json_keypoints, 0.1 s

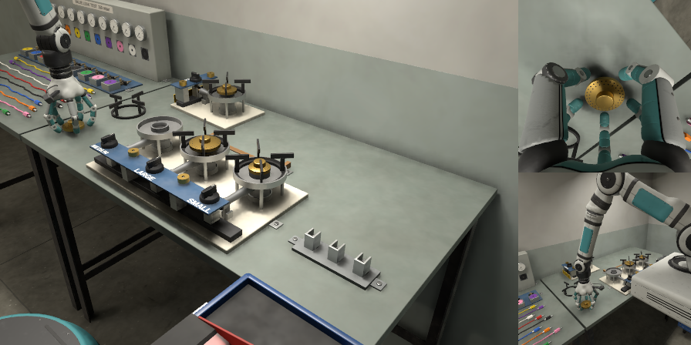R 490 193 10, 0 0 -100, 31 95 0, 78, tips 0 -47 146, 45 -14 147, 28 38 146, -28 38 147, -45 -15 147. Base. Camera -98 -1058 589, 65 56 -51, 65 -76 0
{"arm": {"points": [489.4, 192.9, 130.1, 474.4, 145.9, 10.2, 505.1, 239.2, 10.0], "thumb": [0.0, -47.0, 146.4], "index": [44.5, -14.2, 146.7], "middle": [27.8, 38.2, 146.4], "ring": [-27.8, 38.0, 146.8], "little": [-44.6, -14.6, 146.6]}, "base": [0.0, 0.0, 0.000]}

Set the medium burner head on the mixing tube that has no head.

{"arm": {"points": [489.4, 193.2, 126.9, 474.5, 146.4, 6.9, 505.3, 239.5, 6.9], "thumb": [0.0, -47.1, 146.4], "index": [44.1, -14.0, 146.6], "middle": [27.2, 37.7, 146.3], "ring": [-27.6, 37.6, 146.7], "little": [-43.9, -14.2, 146.6]}, "base": [0.0, -0.1, 0.000]}
